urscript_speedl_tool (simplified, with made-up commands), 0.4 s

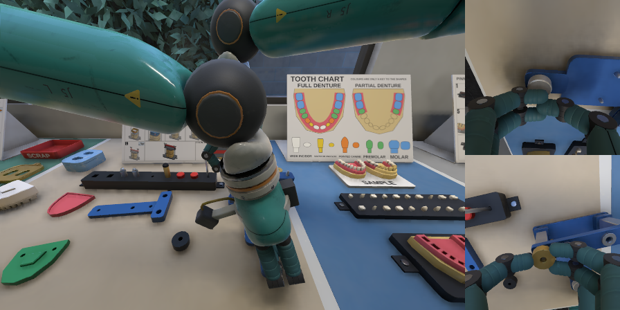R 6 187 264, 0 100 0, 99 0 -17, 16, tips 0 -18 128, 12 16 131, -12 14 131. L 74 246 138, 35 94 -1, 1 1 100, 0, tips 0 2 127, 12 -2 128, -12 -2 130. Base. Head 0 28. Camera 1070, 0 47 88, 100 0 0

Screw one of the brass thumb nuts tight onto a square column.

right: speedl(in_tool([0.003, -0.004, 0.000, 0.01, 0.00, 2.13]), a=5)
right: rq_move(254)
right: set_thumb([0.000, 0.000, 0.000])
right: set_index([0.000, 0.000, 0.000])
right: set_middle([0.000, 0.000, 0.000])
left: speedl(in_tool([0.000, 0.000, 0.000, 0.00, 0.00, 0.00]), a=5)
left: rq_move(254)
left: set_thumb([0.000, 0.000, 0.000])
left: set_index([0.000, 0.000, 0.000])
left: set_middle([0.000, 0.000, 0.000])
set_base([0.000, 0.000, 0.000])
set_head([0.00, 0.00])
